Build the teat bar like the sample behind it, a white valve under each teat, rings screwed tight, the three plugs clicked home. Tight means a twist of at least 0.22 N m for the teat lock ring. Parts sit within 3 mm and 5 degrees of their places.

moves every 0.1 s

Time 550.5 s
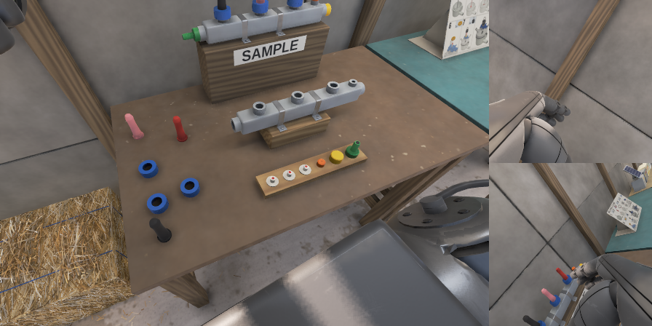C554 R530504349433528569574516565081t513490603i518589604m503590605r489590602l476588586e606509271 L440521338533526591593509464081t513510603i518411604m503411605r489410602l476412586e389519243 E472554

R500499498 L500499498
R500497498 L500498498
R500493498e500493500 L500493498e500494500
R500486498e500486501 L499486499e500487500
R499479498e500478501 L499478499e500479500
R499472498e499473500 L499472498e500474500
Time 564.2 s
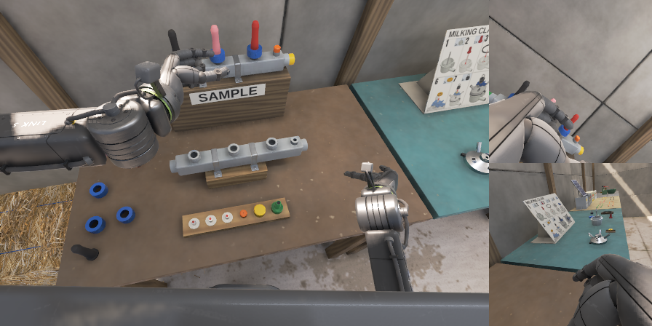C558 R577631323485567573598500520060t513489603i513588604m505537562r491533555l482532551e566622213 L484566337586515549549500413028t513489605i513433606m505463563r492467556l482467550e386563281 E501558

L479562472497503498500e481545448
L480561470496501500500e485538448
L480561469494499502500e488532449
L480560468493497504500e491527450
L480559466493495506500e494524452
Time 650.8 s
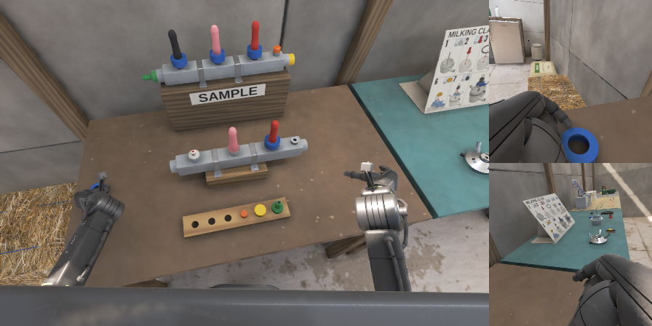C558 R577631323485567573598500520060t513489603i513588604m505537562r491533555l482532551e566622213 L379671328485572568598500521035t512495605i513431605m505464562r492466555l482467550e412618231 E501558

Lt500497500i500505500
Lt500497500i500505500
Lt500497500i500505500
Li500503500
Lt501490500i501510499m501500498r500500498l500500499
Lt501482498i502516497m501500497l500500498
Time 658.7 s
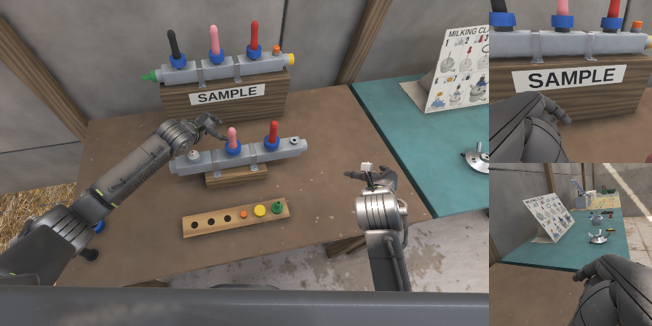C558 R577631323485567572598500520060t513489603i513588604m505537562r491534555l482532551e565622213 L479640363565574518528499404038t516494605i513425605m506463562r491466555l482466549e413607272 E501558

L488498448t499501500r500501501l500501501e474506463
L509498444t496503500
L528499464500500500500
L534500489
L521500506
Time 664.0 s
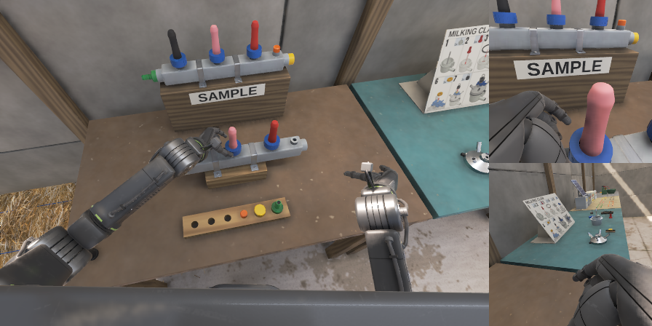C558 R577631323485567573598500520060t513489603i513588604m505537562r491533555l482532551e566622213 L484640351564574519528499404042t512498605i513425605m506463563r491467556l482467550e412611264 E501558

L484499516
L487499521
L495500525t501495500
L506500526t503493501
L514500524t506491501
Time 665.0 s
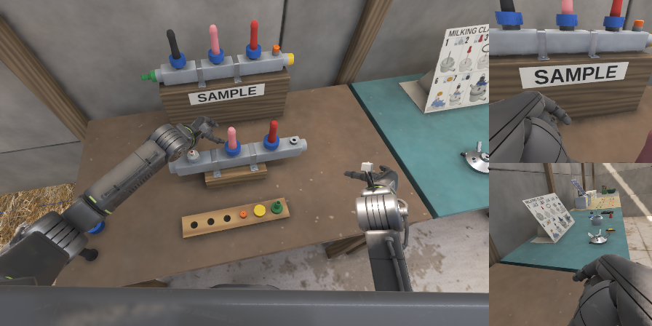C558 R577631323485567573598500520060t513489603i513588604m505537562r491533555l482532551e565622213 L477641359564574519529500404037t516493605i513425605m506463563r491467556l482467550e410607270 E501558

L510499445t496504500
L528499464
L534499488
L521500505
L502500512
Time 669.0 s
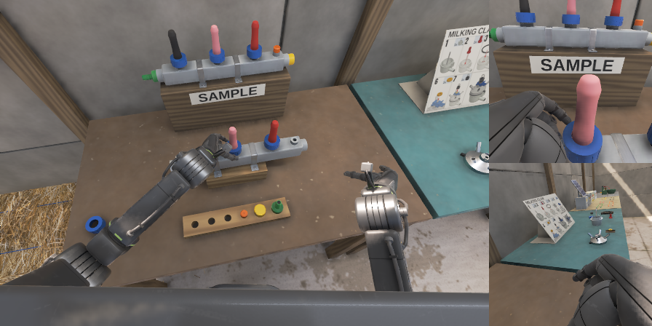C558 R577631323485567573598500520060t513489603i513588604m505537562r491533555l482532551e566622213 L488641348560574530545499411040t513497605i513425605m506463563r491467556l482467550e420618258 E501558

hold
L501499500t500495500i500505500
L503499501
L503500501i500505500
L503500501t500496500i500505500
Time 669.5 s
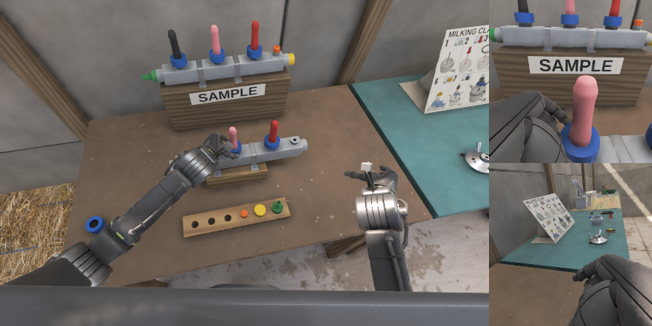C558 R577631323485567573598500520060t513489603i513588604m505537562r491533555l482532551e566622213 L488641348560574530545499411033t513492605i512429605m506463563r491467556l482467550e421618259 E501558

L503500501i500501500
Lt500497500
Lt500496500
Lt500496500
Lt500496500
L500500499t500496500
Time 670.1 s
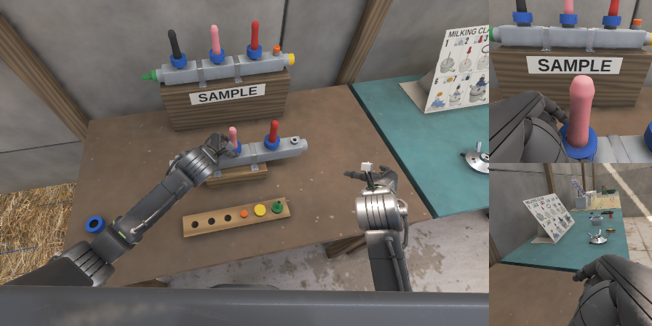C558 R577631323485567573598500520060t513489603i513588604m505537562r491534555l482532551e566622213 L489641349560574530545499411028t513487605i512429605m506463563r491467556l482467550e422618259 E501558

L500502499501501500500t501495499i501507500
L499503500501504500500t501481496i502522497m500500498r500500498l501500498
L499503500500509501500t503468490i504534491m500500497
L499503501500516501500t503465488i504537489r500500497
L499503501499520502500t503464487i504538488m500500497l501500498
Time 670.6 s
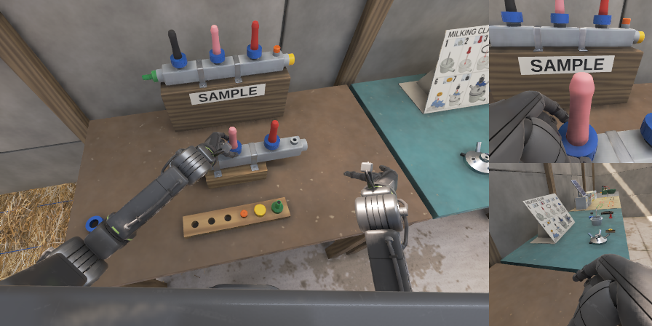C558 R577631323485567573598500520060t513489603i513588604m505537562r491533555l482532551e566622214 L489642349562575523534500406024t514484604i515431605m506463560r491467553l482467548e419616261 E501558

L500502501499523502500m500500497r500500498
L500502502499524502500r500500498l500500498
L500502501500524502500m500500497r500500498l500500498
L500503501500524502500
L501503501500524502500m500500497r500500498l500499498e481467530
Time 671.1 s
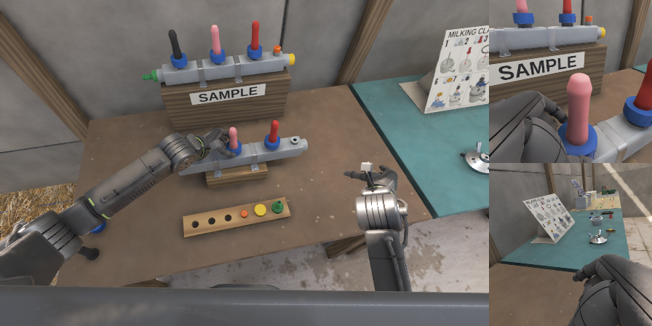C558 R577631323485567573598500520060t513489603i513588604m505537562r491533555l482532551e566622214 L489642349564576502502501400024t514484604i513431605m506463556r492467550l482467545e409606270 E501558

L501503501499524502500
L501503501499524502500
L501503501499524502500t501465487m500499498r500499498l500499499
L501503501500524502500
L501503501500524502500
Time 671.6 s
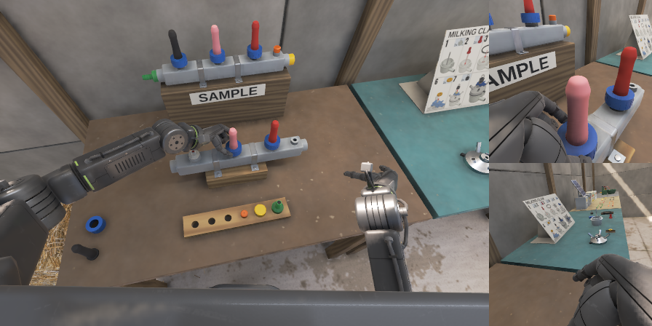C558 R577631323485567573598500520060t513489603i513588604m505537562r491534555l482532551e566622214 L489642350560578481469501405025t515484604i513431605m506462553r492466548l482466543e405593282 E501558

L502503500500524502500
L502503500500524502500
L502503500501524502500r500499499l500499499
L503503499501525502500
L503503499501525502500
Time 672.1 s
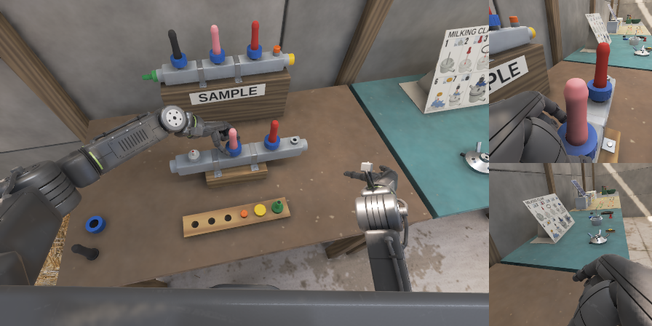C558 R577631323485567573598500520060t513489603i513588604m505537562r491533555l482532551e566622214 L489642350548580464440501420025t515484604i513431605m506462552r492465547l481465542e411592288 E501558

L503503499501525502500
L503503499501524501500t500465486r500499500
L502503498501520501500
L502503497500513501500
L502503497500507501500
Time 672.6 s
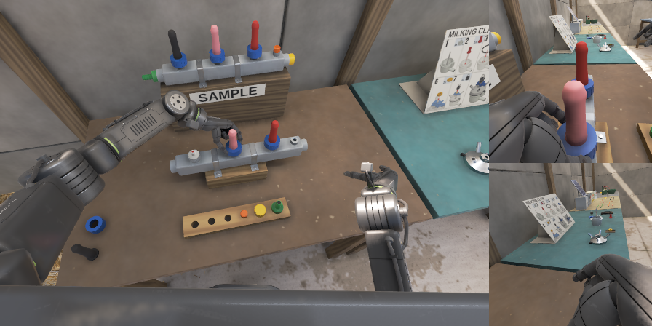C558 R577631323485567573598500520060t513489603i513588604m505537562r491534555l482532551e566622213 L489642350536581454421501439025t514484604i513431605m506462552r492464547l481465542e420591293 E501558

hold
hold
hold
L501501497t500473492i503530493
L501498497t500490498i501511499
L501497497t500501500i500499500
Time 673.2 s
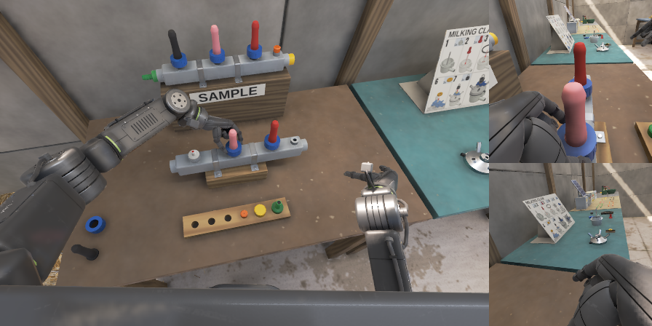C558 R577631323485567573598500520060t513489603i513588604m505537562r491533555l482532551e566622213 L489642350535581453420500440025t513484604i512431605m506462552r492464547l481465542e420590294 E501558

L500496497
L500496497t501501500i501499500
Lt501502500i501498500
Lt501507500i501495500m500500502r500501501l500501501
Lt500512500i500491500m500501505r500502503l501502502
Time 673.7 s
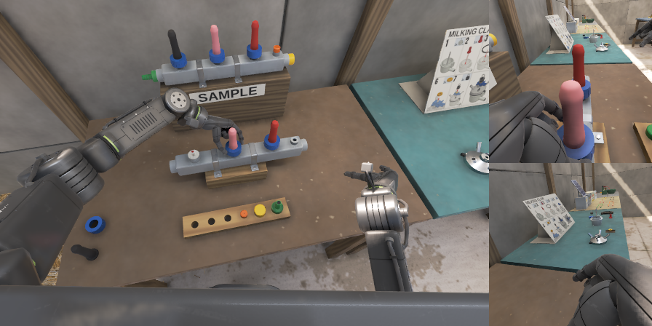C558 R577631323485567573598500520060t513489603i513588604m505537562r491533555l482532551e566622213 L489641349535581453420500440031t514488604i513426605m506462553r492464547l481465543e420590294 E501558

Lt499510500r500501505l500501503
Lt499505500i500498500m500500505r500501504l501502503
Li500503500m500500505l500501504
Li500505500r500500502l500500503
L500499499500496500500m500500503r500500502l500500503
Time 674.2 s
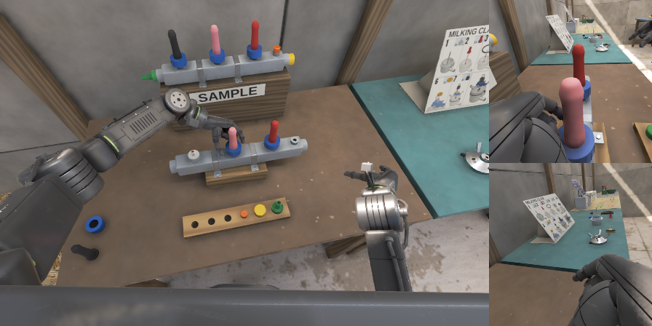C558 R577631323485567573598500520060t513489603i513588604m505537562r491533555l482532551e566622213 L489641349535581453420500440042t513497604i513423605m506463561r492466552l482467548e420590294 E501558

L499500499499489499500
L497500498499483499500r500500502
L496500498499479499500e475501486
L496499497499477498500l500500501e474499486
L497499497499476498500r500500501
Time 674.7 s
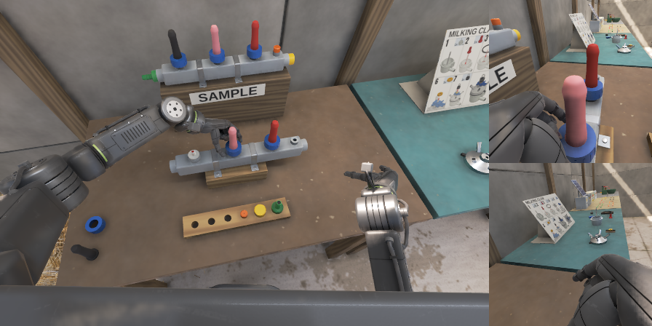C558 R577631323485567573598500520060t513489603i513588604m505537562r491534555l482532551e566622213 L488641349545580461435500424041t513497604i513424605m506463562r492466555l482467550e412591289 E501558

L497499497499477498500
L498499497500477498500
L498499497500479498500
L498499497499480498500
L499499497499484498500
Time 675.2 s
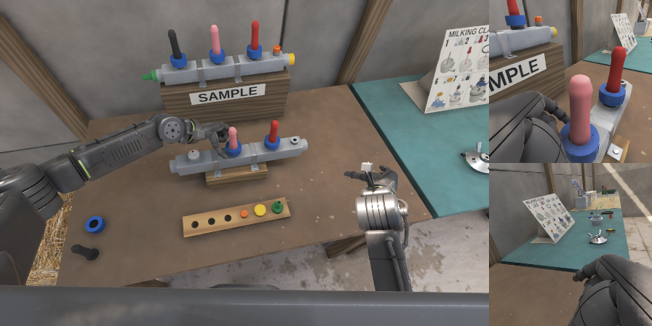C558 R577631323485567573598500520060t513489603i513588604m505537562r491533555l482532551e566622213 L487641349557579477462500408041t513497604i513424605m506463562r492466555l482467550e404589285 E501558

hold
L500499499
hold
hold
hold
L502500498t500497500i500504500
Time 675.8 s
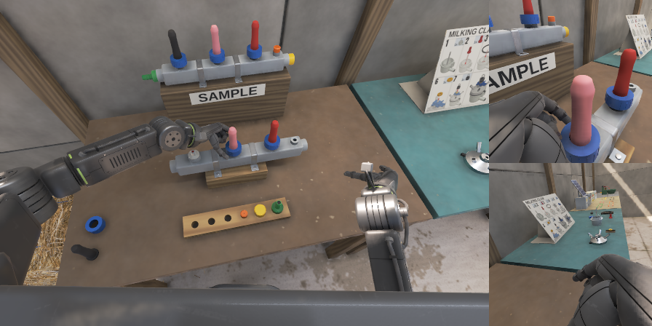C558 R577631323485567573598500520060t513489603i513588604m505537562r491534555l482532551e566622213 L487641349560578481470500405041t513497604i513424605m506463562r492466555l482467550e403590283 E501558

L503500498t500495500i500506500
L504500497i500506500
L503500498t500496500i500502500
L503500498t500497500i500501500
Lt500496500
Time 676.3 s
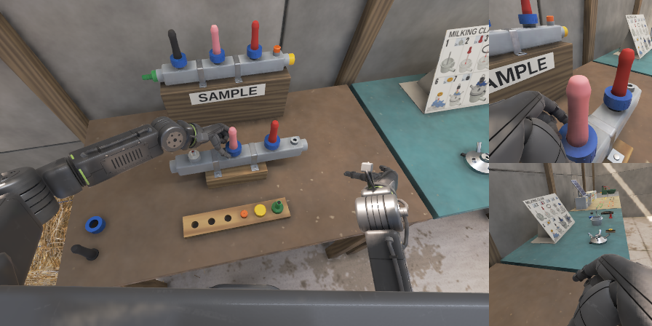C558 R577631323485567573598500520060t513489603i513588604m505537562r491534555l482532551e566622213 L488641349560578481470500405033t513491604i513428605m506463562r492466555l482467550e403590283 E501558

Lt500496500
Lt500496500
L500500498t500496500
L500501498t500496500
L500502499500503500500
L501503499500506501500t499500500
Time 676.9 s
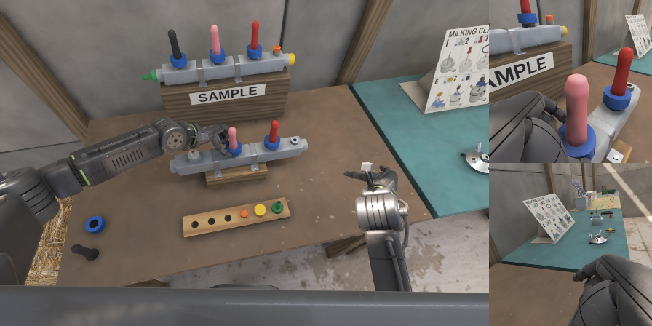C558 R577631323485567573598500520060t513489603i513588604m505537562r491534555l482532551e566622213 L489641349560578481469500405028t513486604i512427605m506463562r492466555l482467550e404590283 E501558

L501503500501512502500t500488498i501516499m500500499r500500499l501500499
L501503501501518502500t502473492i503531494m500500497r500500497l501500498
L501502501501523502500t504463485i505541487
L502501500501525501500m500500497l501500498
L502500500501526501500t502462484i506540486m500500497r500500498l500500498
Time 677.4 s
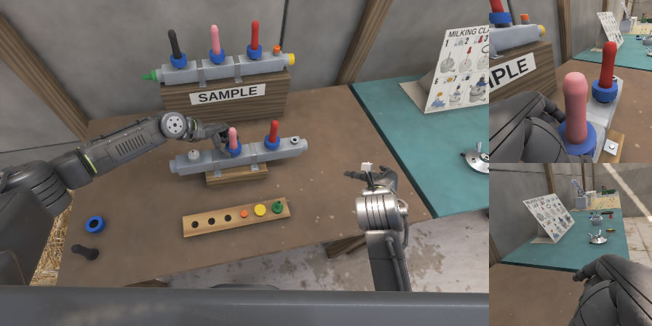C558 R577631323485567573598500520060t513489603i513588604m505537562r491533555l482532551e566622213 L489642349551580468448500415024t516483604i511430604m506463559r492466553l483467548e408590287 E501558

L502500500501526501500t500463484i507540487r500500498
L502499500501527501500m500500497r500500498l500500498
L501499499501525501500
L501498499500519501500t495463484m500500498r500500498l500499498
Lm500500498r500500498
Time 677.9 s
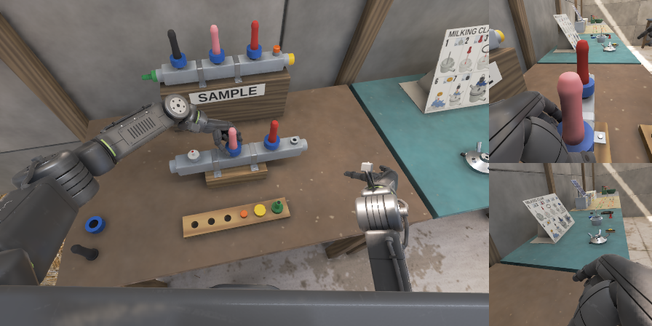C558 R577631323485567573598500520060t513489603i513588604m505537562r491533555l482532551e566622213 L489643349538581455423501437023t520482604i511431604m506463555r492466550l482467545e418590293 E501558

hold
Lt494463484m500499498r500499498l500499498
hold
Lt493463484i507540486m500500499
L497498500t495480495i504521497
L497496500t501500500i500501500m500501500r500501501l500501501
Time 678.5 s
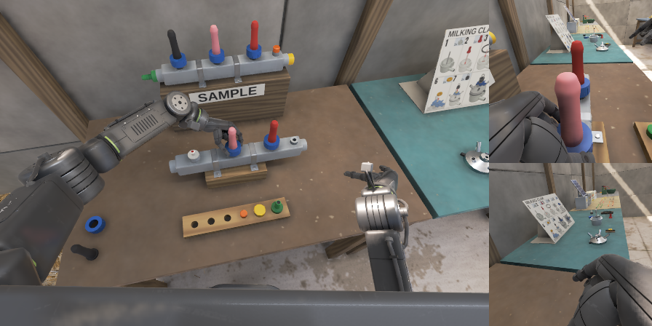C558 R577631323485567573598500520060t513489603i513588604m505537562r491534555l482532551e565622213 L489642349536581453420500440024t519483605i511431605m506462553r492466548l482465543e419590294 E501558

L497495500t501501500i500499500
L497493500t500501500i500499500
Lt499502500i500499500
Lt500502500i500499500
L500497499t498511499i501494500m500501504r500500503l500500502
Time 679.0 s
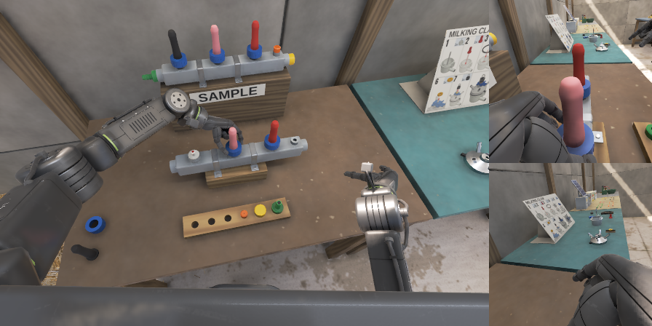C558 R577631323485567573598500520060t513489603i513588604m505537562r491534555l482532551e566622213 L489641349535581453420500440029t519486605i511426605m506462553r492467549l482466544e419589294 E501558

Lt496513499i502490500m500501506l500500503
Lt495510500i502492501m500501506r500501503
Lt496504500i501499500m500500505r499499503
Lt497501500i500504500r499499504l501501503
Li500505500
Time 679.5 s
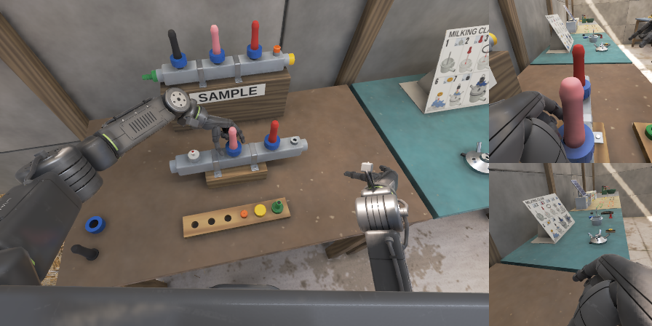C558 R577631323485567573598500520060t513489603i513588604m505537562r491534555l482532551e566622213 L489641349535581453420500440043t513497604i512421605m506463561r491466554l482467548e419589294 E501558

L500498499t499502500i500502500m500500501r500500502
L497492503l500500501
L492486506501499500500
L481481505501493499500e479490496
L470480500501486499500
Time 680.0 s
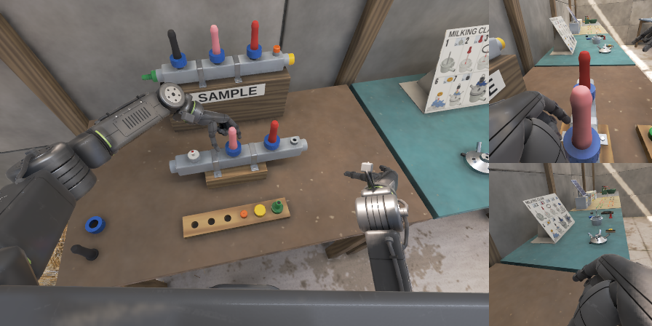C558 R577631323485567573598500520060t513489603i513588604m505537562r491533555l482532551e566622213 L485636351537581455422500437044t513499604i512423605m506464562r492466555l482467550e417588294 E501558

L461484492501481499500
L457489484501478498500
L458494479500476498500
L460498476500475498500
L464500475500475498500
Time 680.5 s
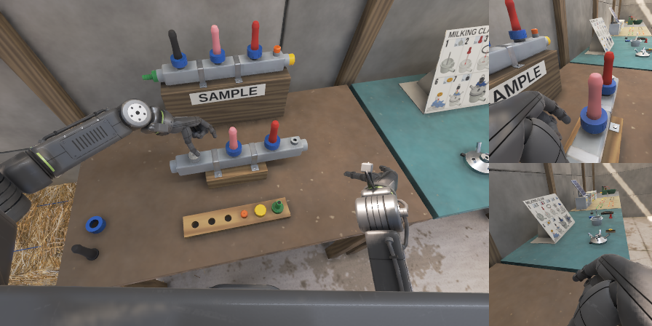C558 R577631323485567573598500520060t513489603i513588604m505537562r491534555l482532551e566622213 L469633345551581470447502415044t513499604i512423605m506463562r492466555l482467550e396584280 E501558

L466500475501475498500
L468501474501475498500
L470501474501475498500
L472501474501475498500
L474501473501476497500
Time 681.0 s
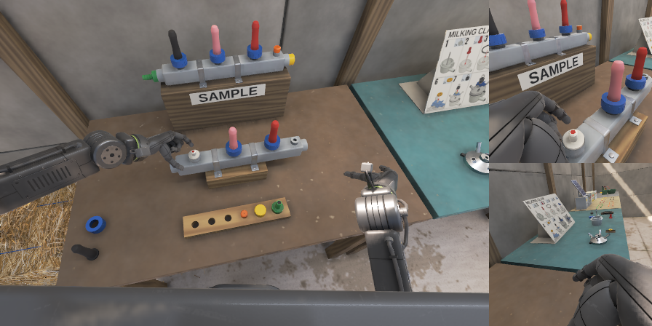C558 R577631323485567573598500520060t513489603i513588604m505537562r491533555l482532551e566622213 L456634336559580492480504402044t513499604i512423605m506464562r492466555l482467550e381578264 E501558

L475501474501476497500
L477502474501476497500
L477502474501475498500
L477502475501474498500
L476502475501474498500
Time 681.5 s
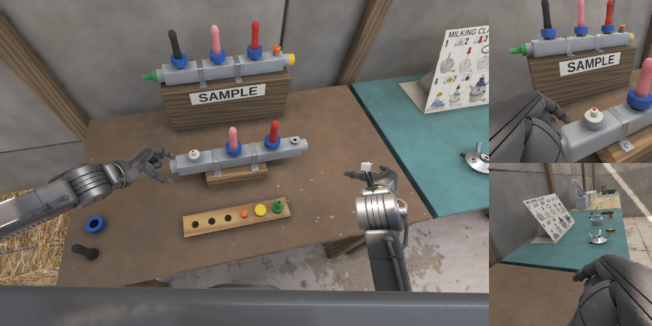C558 R577631323485567573598500520060t513489603i513588604m505537562r491533555l482532551e566622213 L447635327561578513515505401044t513499604i512423605m506464562r492466555l482467550e376579246 E501558

L477503475501474498500e499506459
L477503475502474499500e501506461
L478503475502474499500e503508461
L478504474501474499500
L479504474501474498500
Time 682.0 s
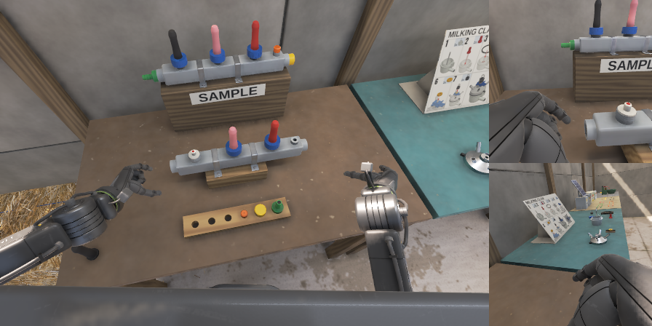C558 R577631323485567573598500520060t513489603i513588604m505537562r491534555l482532551e566622214 L437636317554576535548506413044t513499604i512423605m506464562r492466555l482467550e377581230 E501558

L479504473501474498500
L479505473501473499500
L479506473501473499500
L479506472501474499500e522516460
L480507472500474499500e523515462
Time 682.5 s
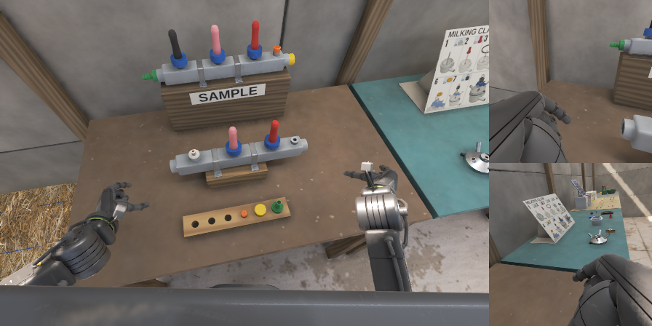C558 R577631324485567573598500520060t513489603i513588604m505537562r491534555l482532551e566622214 L428638308540574554576506436044t513499604i512423605m506464562r492466555l482467550e383587213 E501558

L480507472500474499500e525515464
L480508472500474498500e528515465
L480509472500474498500e530514466
L480509471501474498500e530512468
L479508471501474499500
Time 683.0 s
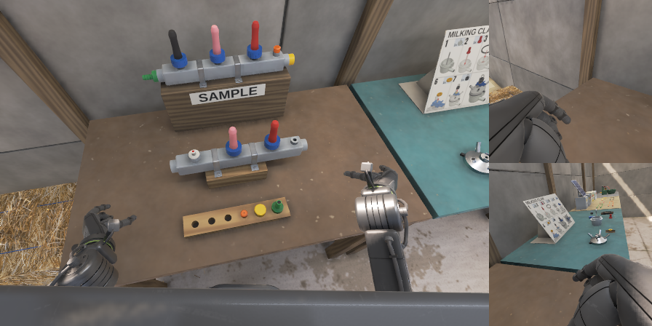C558 R577631324485567573598500520060t513489603i513588604m505537562r491533555l482532551e566622214 L419641297520573566594504467044t513499604i512423605m506464562r492466555l482467550e393592199 E501558

L478509471501474499500
L478510471500474499500e545514467
L477511470500474499500e556515464
L475512469501475499500e565515465
L473514467501475499500e562512471
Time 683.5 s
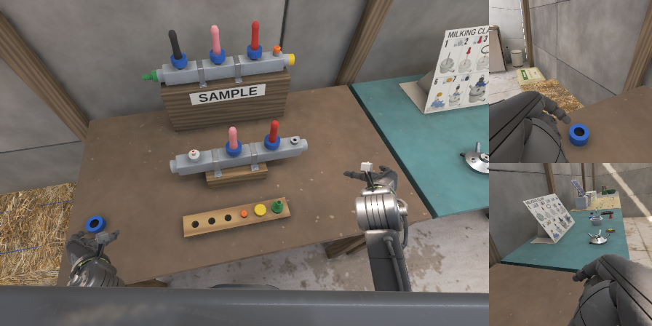C558 R577631324485567573598500520060t513489603i513588604m505537562r491534555l482532551e566622214 L408645285497572569600502502044t513499604i512423605m506463562r492466555l482467550e412597186 E501558

L471516466501475499500e551508479
L467521467500475499500
L466524469500477498500
L470526477500481499500
L477524486501486499500
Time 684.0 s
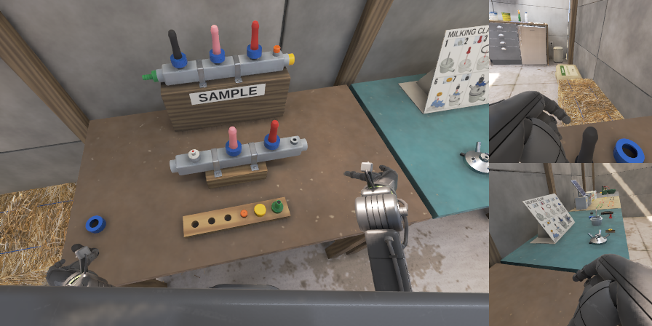C558 R577631324485567573598500520060t513489603i513588604m505537562r491534555l482532551e566622214 L395654273477572566594500533044t513499604i512423605m506463562r492466555l482467550e427600180 E501558

L486517494
L494509498500496500500
hold
hold
L500500500
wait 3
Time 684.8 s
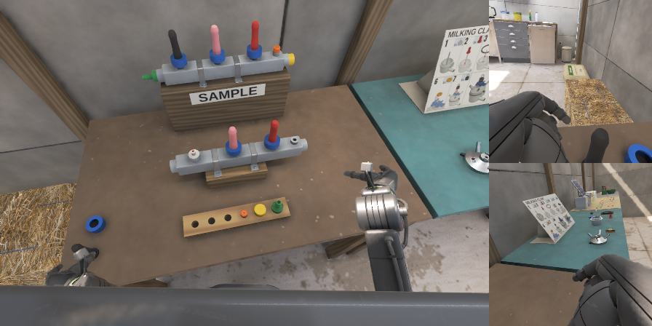C558 R577631324485567573598500520060t513489603i513588604m505537562r491534555l482532551e566622214 L392657272474571565593500538044t513499604i512423605m506463562r492466555l482467550e429602182 E501558

L500500501e495500501
Le495500501
hold
L500500501
hold
hold
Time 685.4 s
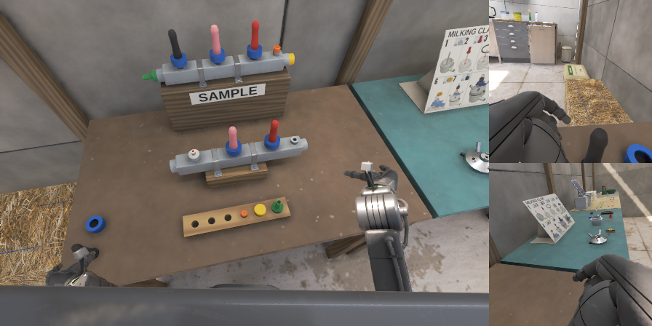C558 R577631324485567573598500520060t513489603i513588604m505537562r491534555l482532551e566622214 L392657272474571565593500538044t513499604i512423605m506463562r492466555l482467550e428602182 E501558

hold
L498504504t500494500i500506500
L497509509
L496513512499500500500i500506500
L495515513t500496500i500506500
L495516512t500496500i500505500
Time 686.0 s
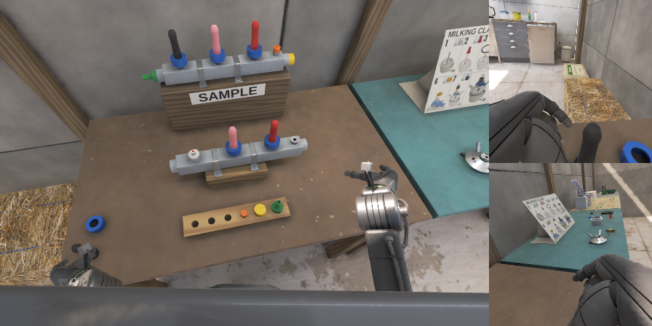C558 R577631324485567573598500520060t513489603i513588604m505537562r491534555l482532551e566622214 L391660275474572564593500538034t513493604i512430605m506463562r492466555l482467550e428605186 E501558

L496516511t500496500i500505500
L497515508t500496500i500505500
L498513505t500495500i500505500
L499510503i500505500
L500508502t500496500i500505500
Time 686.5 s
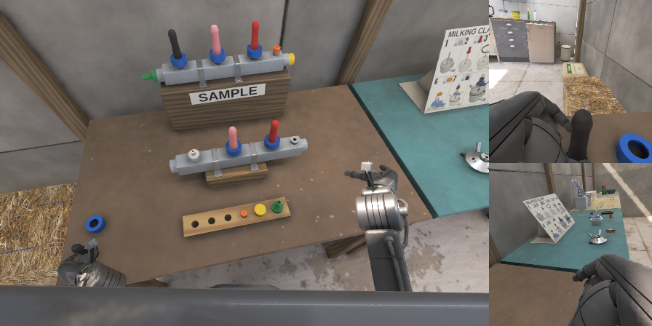C558 R577631324485567573598500520060t513489603i513588604m505537562r491533555l482532551e566622214 L390666279474572564593500538024t513487604i512438605m506464562r492466555l482467550e428609190 E501558

L500506501t500496500i500505500e497501504
L500504501t500496500i500505500
Lt500496500i500505500
Lt500496500i500505500
L500500500t500496500i501505500
